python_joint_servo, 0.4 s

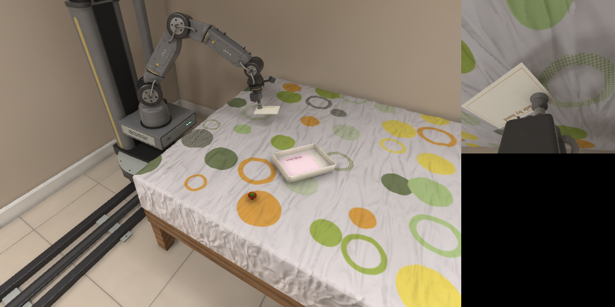R joints -47 28 -31 95 19 50 110, 550 209 70, 19 8 -98, -97 20 -17, 0. Torso joints 56. Base. Camera 960 -761 674, -39 66 -65, 86 51 0
arm.servo_j([-0.825, 0.494, -0.548, 1.662, 0.340, 0.866, 1.922])
arm.gripper.move(0.000)
torso.move(0.056)
base.move(0.000, 0.000, 0.000)

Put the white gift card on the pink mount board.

arm.servo_j([-0.691, 0.433, -0.496, 1.746, 0.375, 0.576, 1.609])
